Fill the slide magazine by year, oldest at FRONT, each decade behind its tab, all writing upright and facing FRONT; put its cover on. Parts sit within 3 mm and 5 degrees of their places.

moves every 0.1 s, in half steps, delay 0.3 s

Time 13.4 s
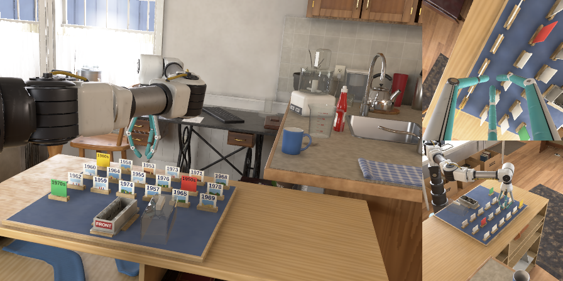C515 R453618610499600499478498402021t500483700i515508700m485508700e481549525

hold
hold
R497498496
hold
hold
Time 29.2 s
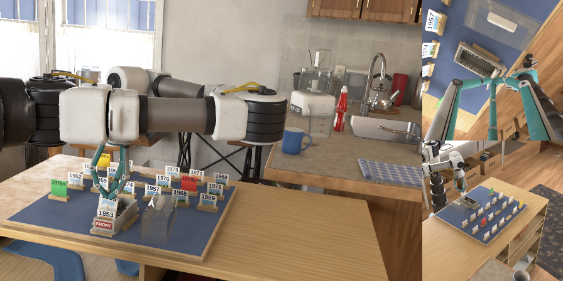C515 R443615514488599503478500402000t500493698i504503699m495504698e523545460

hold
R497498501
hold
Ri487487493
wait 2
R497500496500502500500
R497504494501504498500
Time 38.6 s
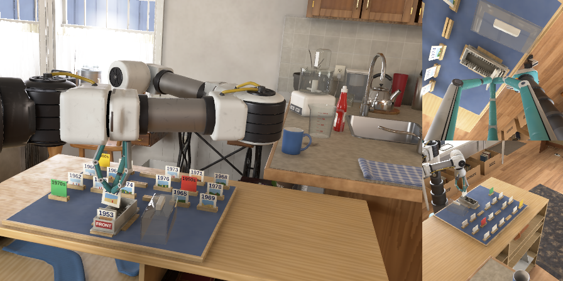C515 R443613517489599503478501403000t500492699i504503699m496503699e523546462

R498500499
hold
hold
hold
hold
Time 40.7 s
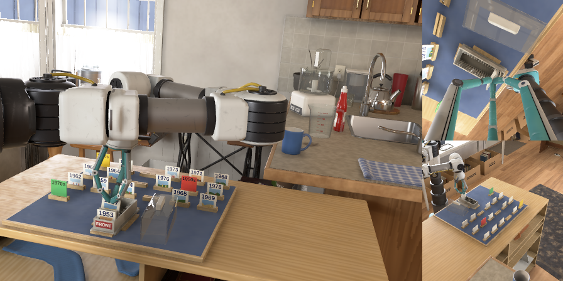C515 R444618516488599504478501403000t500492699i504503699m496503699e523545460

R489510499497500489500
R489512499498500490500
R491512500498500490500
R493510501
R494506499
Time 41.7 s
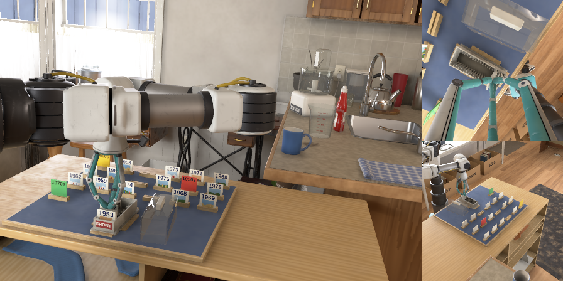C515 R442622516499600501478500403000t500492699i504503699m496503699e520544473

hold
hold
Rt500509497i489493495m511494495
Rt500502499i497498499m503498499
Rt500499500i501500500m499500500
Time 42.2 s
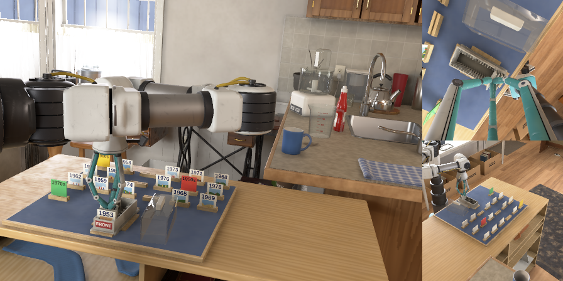C515 R442622516499600501478501403000t500492699i504503699m496503699e520544473

Rt500499500i501501500m499500500
Rt500499500i502501500m498501500
Rt500498500i502501500m498501500
Rt500493500i508504500m493504500
Rt500493500i511505500m492504500
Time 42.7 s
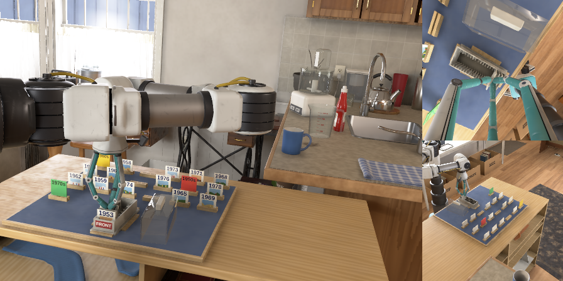C515 R442622516499600501478501403004t500489699i505504699m494504699e520544473

Rt500497500i510505500m492504500
Ri507503501m496502501
Rm499500501
R499492497
R498484504
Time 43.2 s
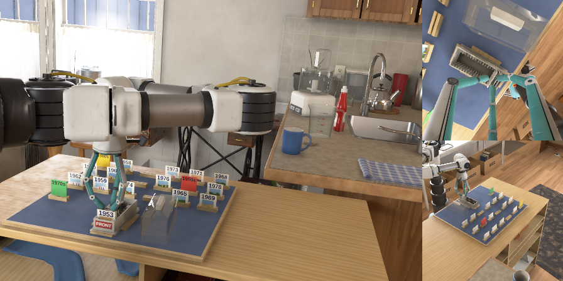C515 R442622516499600501478501403023t500483699i516510699m485509699e520544473

R497476523i499499500m501500500
R495474549i497498500
R491482583i497498500
R490490610i498499500
R489496625
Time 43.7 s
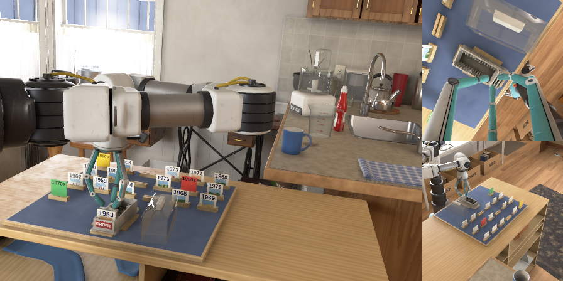C515 R442619519499600501478501403023t500483699i517509700m485509700e519544475

R489498630500500500500i499500500
R489498630
R489498630
R491498630
R490496632
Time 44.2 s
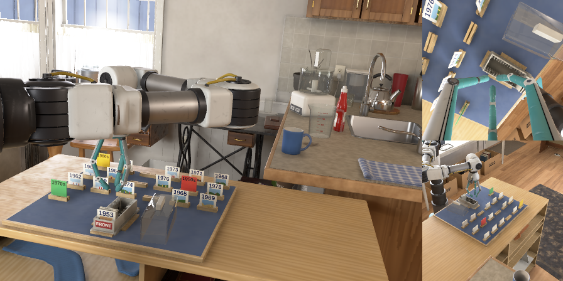C515 R440618542499600500478500403021t500483699i515508700m485509700e514545489

R491498630
R489498630e437506578
R489498630e432504575
R489496630503500499500e425500576
R489496630e419502573
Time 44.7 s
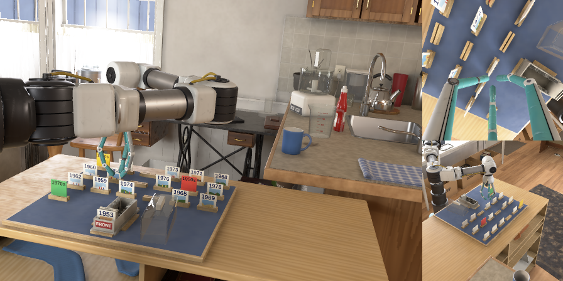C515 R438619572499600499478499403021t500483699i515508700m485509700e500548509

R489496630e409500575
R490496628
R491498622
R493500609
R493506591
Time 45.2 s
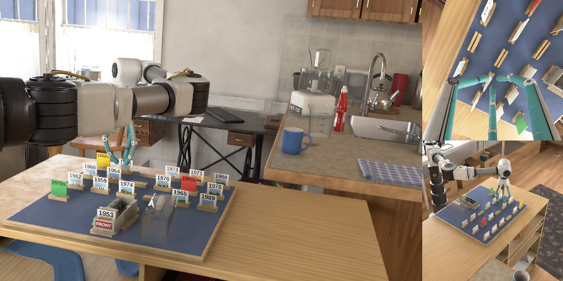C515 R435619600499600499478498403021t500483699i515508700m485509700e482548524

R495512563
R497516537
R499514515
hold
R498502499501500498500
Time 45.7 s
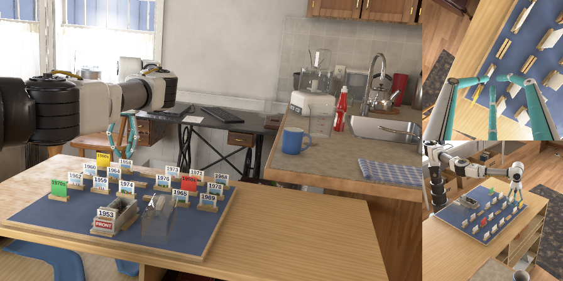C515 R434621618499600499478499403021t500483699i515508700m485509700e464548534

R499498497
hold
hold
hold
hold
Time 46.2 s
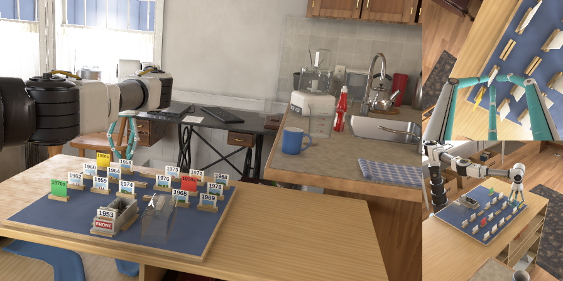C515 R434622620500600500478500403021t500483699i515508700m485509700e463549534

hold
R499496493
hold
hold
R501496494
R500496496
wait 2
R500506496t500504500i496498500m504497500
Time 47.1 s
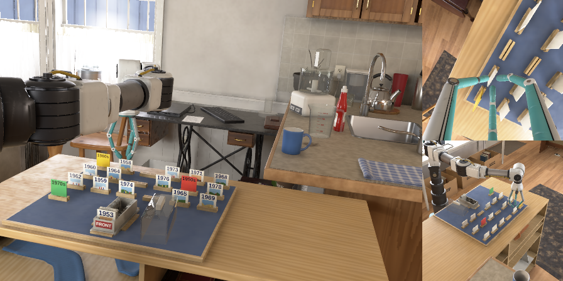C515 R434622619500600500478500403021t500483699i515508700m485509700e464549534

R501514494502502501500t500505500i495497500m505497500
R501518494t500505500i495497500m505497500
R500514496t500505500i495497500m505497500
Rt500505500i495497500m505497500
R497502496t500505500i495497500m505497500
Rt500503499i497498499m503498499
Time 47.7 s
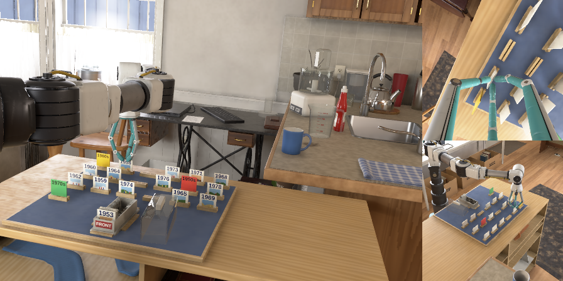C515 R434625619500600500477500403009t500489699i509505700m491505700e464550534

Rt500507497i492494496m509494496
Rt500512494i486490492m514490492
R500492496t500514494i484489492m516489491
R498474495i485490493m515489492
R499452493i486490493
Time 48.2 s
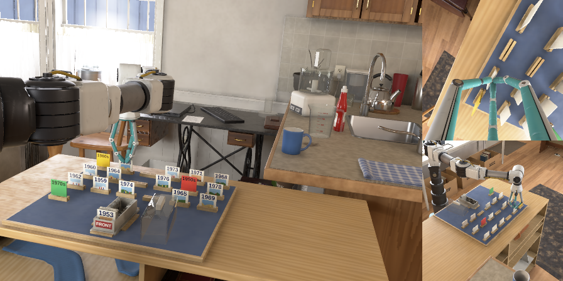C515 R434626619499600500477500403001t500492699i505504699m495504700e464550534

R499422484i485490493
R501406467
R505418435
R508446398
R512476373
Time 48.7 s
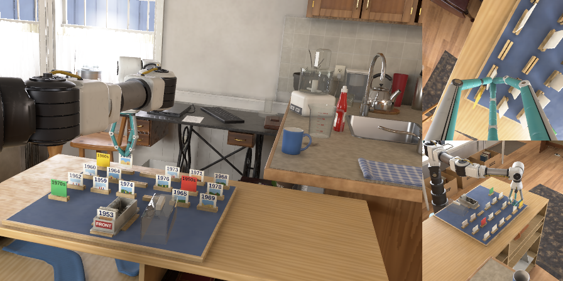C515 R434618618499600500477500403000t500492699i504503699m496503699e465548533

R513490362499500502500
R512496360500500504500m513489493
R510498359499500506500
R510498359498500508500
R510498359499500511500
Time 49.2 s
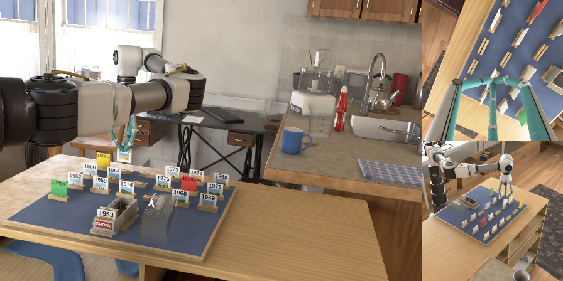C515 R436609597500600502477502403000t500492699i504503699m496503699e484545523

R511498362499500511500
R512498360499500511500
R512498360500500509500
R510500359500500509500e563502395
R509500361e558506393
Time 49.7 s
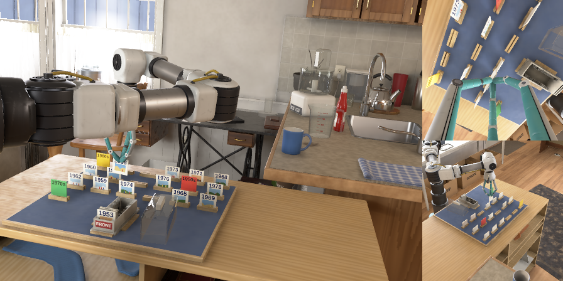C515 R439609566493600503477501403000t500492699i504503699m496503699e506546501

R509498361499498506500e549508393
R510498363e542504393
R511500366t500512495i485489492m513488493e538506391
R508504380
R505508399497500501500
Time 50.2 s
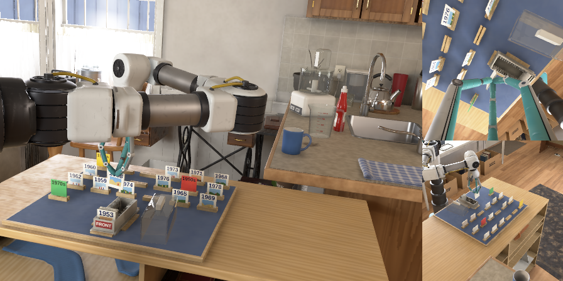C515 R441610541489599504477502403000t500492699i504503699m496503699e516546483

R503518429
R502524458
R501522480
R499514493
R498506499
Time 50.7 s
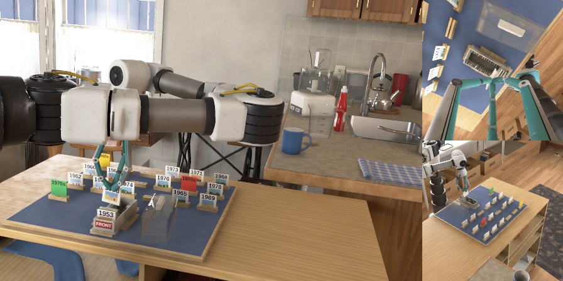C515 R443612519488599504477501403000t500492699i504503698m495502699e523547463

R498502499
hold
Rt500513496m512489494
hold
hold
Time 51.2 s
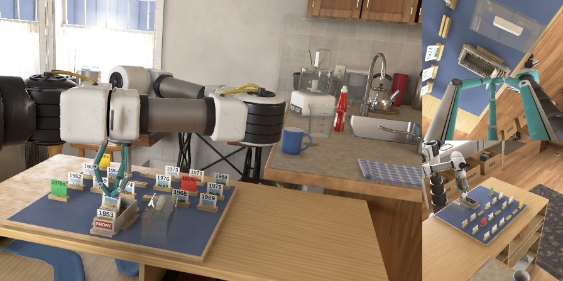C515 R443615518488599503477500403000t500492699i504503698m495502699e523546463

hold
hold
R497498501i486489492m512488493
hold
hold
hold
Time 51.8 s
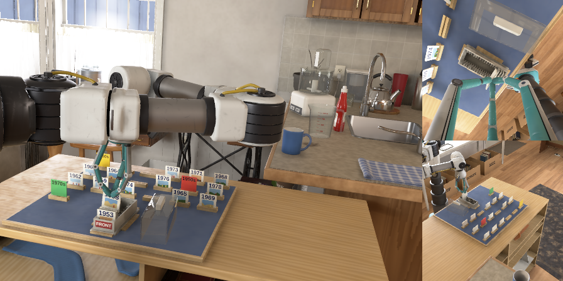C515 R444615518488599503477500403000t500491699i504502698m495502699e523546463

hold
R497500496502498501500i487489493m512489494
R499504493504496502500
R499508488506494505500
R498510490
R499510493
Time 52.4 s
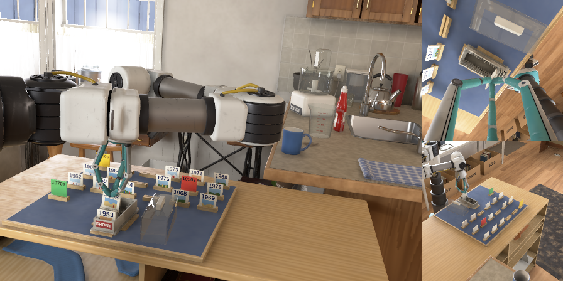C515 R443615518488599503478501402000t500491699i504502698m495502699e523546462

R502508496502498501500
R506506497
R505504496499500497500
R499506497498500495500
R494510499497500492500
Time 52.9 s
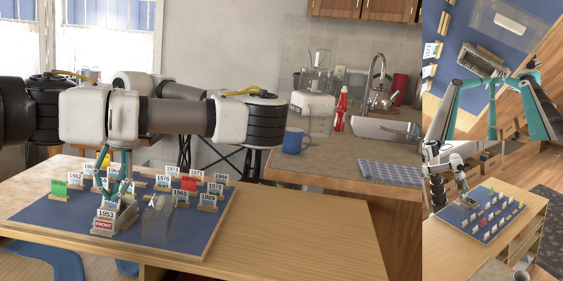C515 R444617517486599505480503402000t500491699i504502698m495502699e524547458

R490512502498500490500
R488512501498500487500t500514495i488488493m511489494
R488510501498500487500
R490510502497500489500
R491510500498500490500
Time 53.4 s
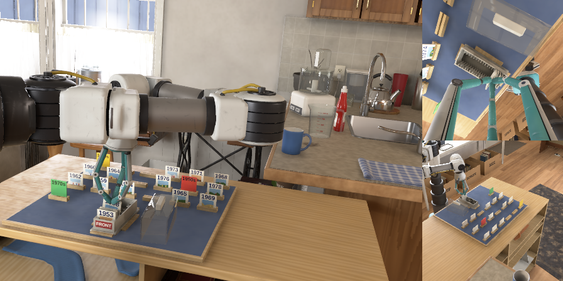C515 R444620517491599504480502402000t500491699i504502698m495502699e523546463

R491510500499500493500
R494506499
hold
hold
Rt500512495i490490494m509491495
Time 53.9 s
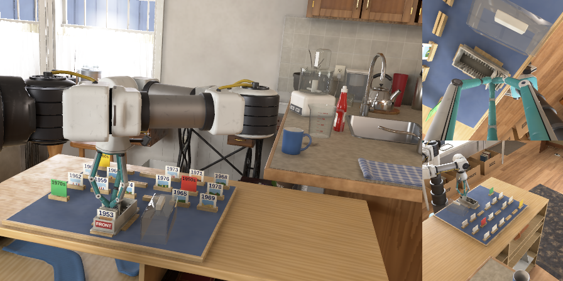C515 R443622518497600503481502402000t500491699i504502698m495502699e521545471

Rt500505498i496496498m504496498
Rt500499500i501500500m499500500
Rt500499500i501501500m499501500
Rt500499500i501501500m498501500
Rt500499500i502501500m498501500
Rt500496500i504502500m495502500
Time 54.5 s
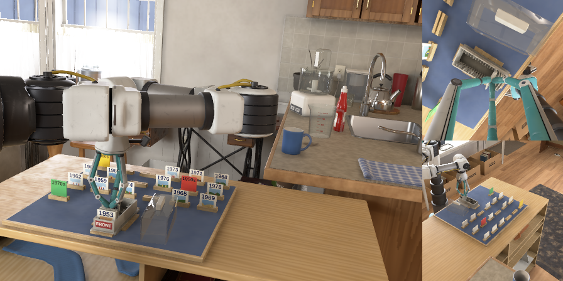C515 R443622518497600503481502402002t500490699i505502698m495502699e521545471

Rt500494500i507504500m490506500
Rt500496500i507504501
Rt500499500m496503501
Ri504502501m500501501
R499492497i504503501
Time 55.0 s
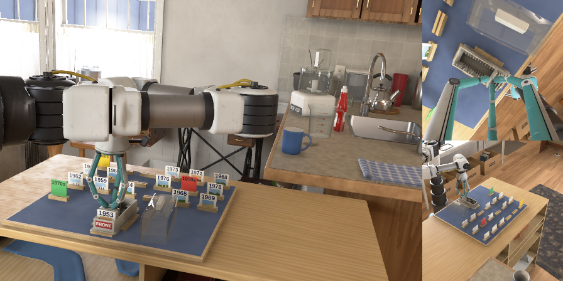C515 R443622518497600503481502402017t500483699i511506698m486507699e521545471

R498486499m501500500e501508494
R493478514
R486474536i499500500
R476478568i499499500
R466488595498502499500
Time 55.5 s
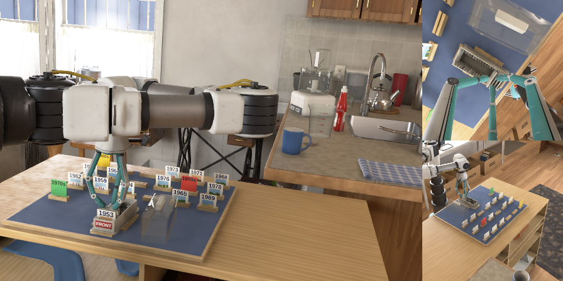C515 R443621518497600503481502402022t500483699i516509699m485509700e521546471

R459496614
R454498623497502496500
R453498624499502497500
R453498624499502497500
R456500624499504497500
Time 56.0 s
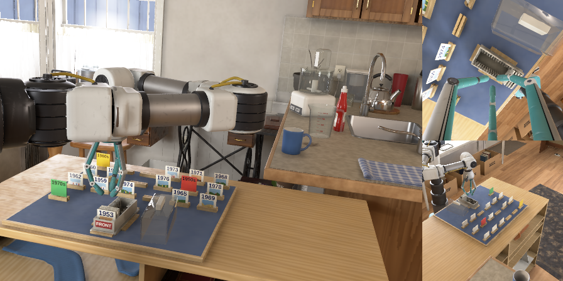C515 R437618534498600501480501402021t500483699i515509699m485509700e513546490

R457500622
R461502610e438500576
R465504594
R476508568
R484516544
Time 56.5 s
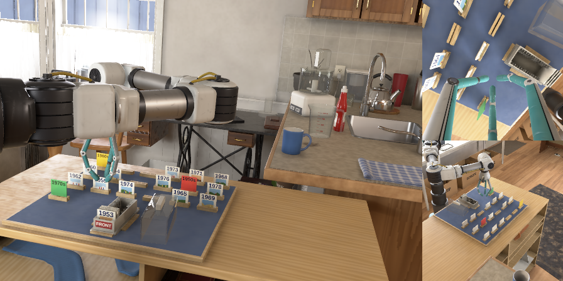C515 R428619561500600499478499402021t500483699i515509699m485509700e498548510

R492516520
R496512507
hold
hold
hold
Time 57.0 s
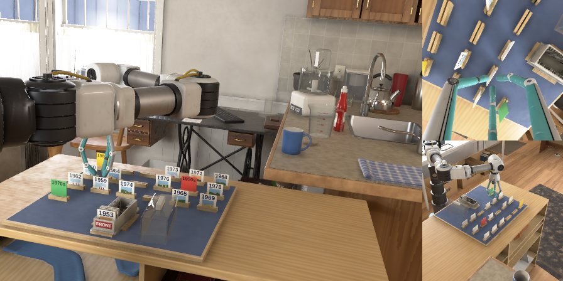C515 R423622573500600500478500402021t500483699i515509699m485509700e492547516

hold
hold
hold
R500496496
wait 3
R498506495498502499500t500501500i499499500m502499500
R498516495t500505500i496498500m504498500
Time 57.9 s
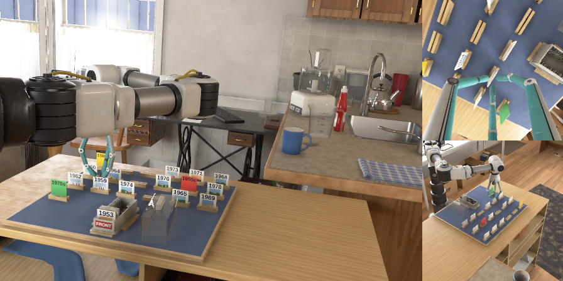C515 R423622573500600500478500402021t500483699i515509699m485509700e492548516

R498520495i496498500m504498500
R499514497t500505500i496498500m504498500
R499506497t500505500i496498500m504497500
Rt500505500i496498500m504497500
Rt500505500i496498500m504497500
Rt500499500i496497500m500500499
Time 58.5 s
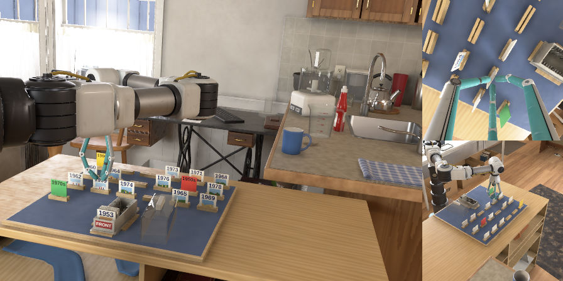C515 R423625573500600499477499403010t500489699i510506699m490506700e492548517

Ri496497500m499500500
R499494497t500502499i499498499m501499499
R499476497t500509497i495496497m508495497
R500454496t500514495i489492494m514491494
R503424486t500516494i484489492m517489493
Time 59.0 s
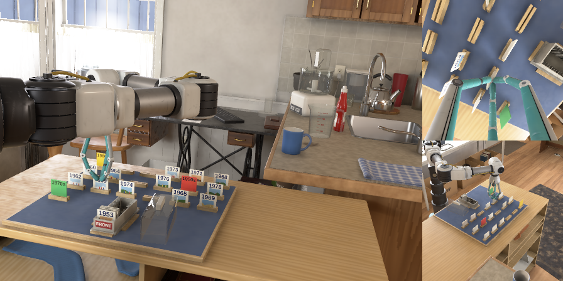C515 R423626573500600499477499403005t500490700i505504700m492505700e492548517

R509406469m515490493
R522420437502500501500
R535448403503500504500t500514495m514490493
R547476380503500508500
R551490371501500512500
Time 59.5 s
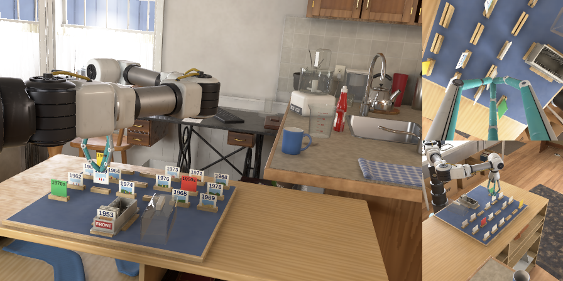C515 R424616571500600499477499403000t500493699i504504699m496504699e493547515

R550496368502500514500
R548498369502500514500e579506365
R548498369
R546500373500500509500
R541504386i485489493m513489493
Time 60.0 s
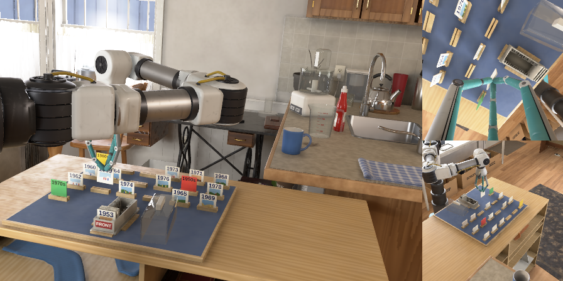C515 R434610547493600502477501403000t500493699i504504699m496504699e513546491

R535508403e534506387
R522516432e519510424
R511524461e512506450
R504522484e506502476
R501516494
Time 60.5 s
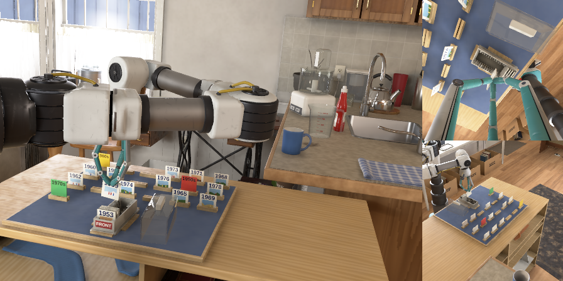C515 R443611523488599503477500403000t500493699i504504699m495504699e522547467

R499506497i486488493
hold
hold
hold
hold
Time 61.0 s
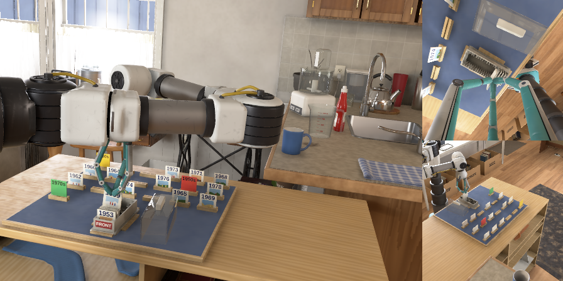C515 R444614520488599502477500403000t500493699i504504699m495504699e523548464

hold
R498498499
R497500501
hold
Ri487488493m513488493
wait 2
R498498495
R497502492502500501500
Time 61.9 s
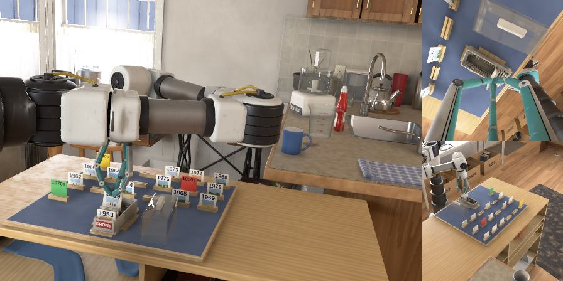C515 R444615520488599502477500403000t500493699i504503699m496503699e523548465

R497506492504502502500
R499510493
R501510494
R505508496
R505504496
R502506496499500497500
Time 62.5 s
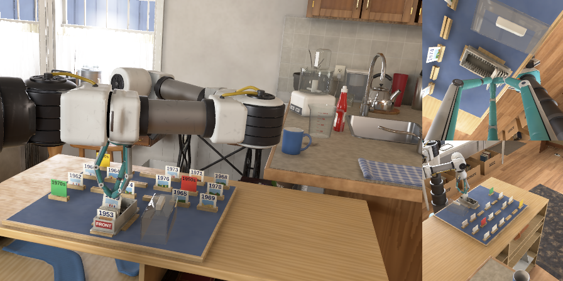C515 R444616519488599504476501403000t500493699i504503699m496503699e523548462

R496508498498500495500
R491510500497500492500t501515495i487488493m512488494
R490510502497500489500
R490510502498500487500
R490510502498500487500
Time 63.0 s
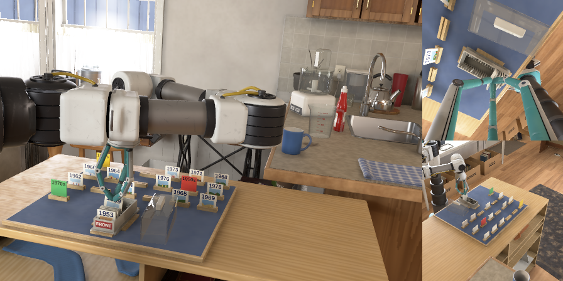C515 R444618519489599503476501403000t500493699i504503699m495503699e523547464

R491512500498500490500
R491512500497500492500t500515494i485491492m515491492
R492510498498500495500
hold
hold
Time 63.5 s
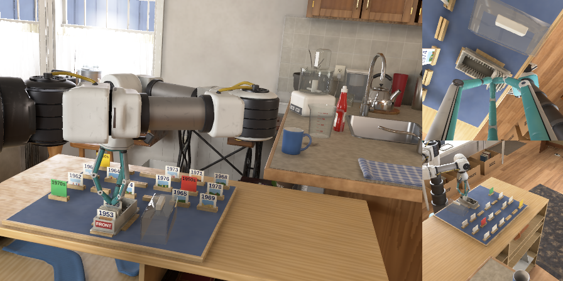C515 R443621520497600502476501403000t500492700i504503699m495503699e521546472

hold
Rt500513495i486490493m514490493
Rt500506498i493495497m507495497
Rt500499500i500501500m500501500
Ri501501500m499501500
Rt500499500i501501500m499500500
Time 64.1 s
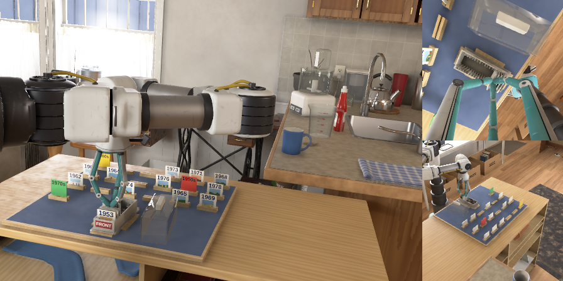C515 R443622520499600501476501403000t500493699i504504699m496504698e520546474

Rt500498500i502500500m498500500
Rt500497500i503501500m497501500
Rt500493500i507503500m493503500
Ri507503500
Rm495502501
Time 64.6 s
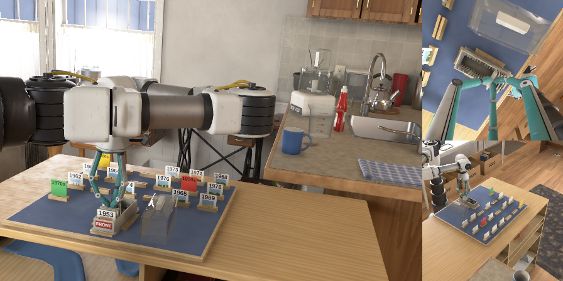C515 R443622520499600501476501403006t500489699i507505699m493505699e520546474

hold
R499494497i501500501
R499486497
R492480511
R482474534
